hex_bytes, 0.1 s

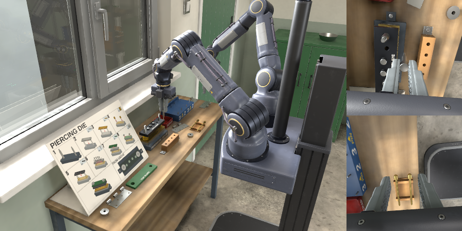R 202 690 1596, 0 100 0, 89 0 -46, 40. L -41 693 1389, 0 100 0, 89 0 -45, 12. Base. Camera 862, 0 46 89, 100 -1 0

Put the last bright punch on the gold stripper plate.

800800800800800800A297FB78281E7F47FB800FFF800800800
